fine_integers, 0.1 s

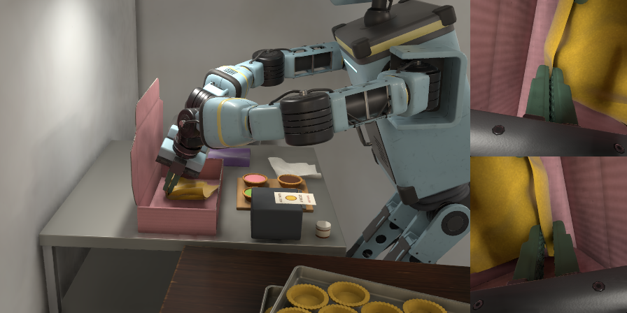R 627 120 30, 38 13 -92, 93 -2 38, 11. L 629 205 31, 36 -24 -90, -93 2 -37, 2. Base. Camera 460 1450 580, 0 -94 -35, -100 -1 3
62696,12013,3043,20530,20642,5365,1117,62899,20515,3109,-20260,21733,-6579,225,0,0,0

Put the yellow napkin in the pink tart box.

62708,12011,3070,20525,20644,5365,808,62900,20514,3109,-20269,21726,-6558,1725,4,5,0
